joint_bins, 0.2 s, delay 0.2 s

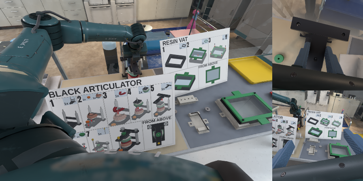R joints -49 48 81 144 -47 55 -54, 289 -279 1264, 67 72 -18, 73 -59 35, 110. L joints 88 50 -102 83 -117 73 85, 587 384 995, 32 33 -89, 72 -70 0, 33. Torso joints 481. Base. Head 33 47. Camera 96 43 1408, 57 37 -74, 55 -84 0

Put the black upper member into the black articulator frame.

128 128 128 128 128 128 128 255 126 128 128 127 127 126 129 0 128 128 128 128 128 128
